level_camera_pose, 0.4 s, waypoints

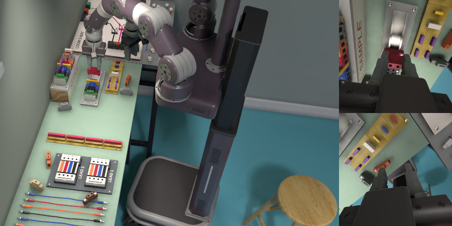R -40 1255 1555, 0 100 0, 59 0 81, 37. L -195 1265 1468, 0 100 0, 100 0 -7, 29. Base. Camera 1378, 8 72 69, 99 -11 0
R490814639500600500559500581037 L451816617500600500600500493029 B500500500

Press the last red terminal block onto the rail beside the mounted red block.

L451819617500600500600500493000
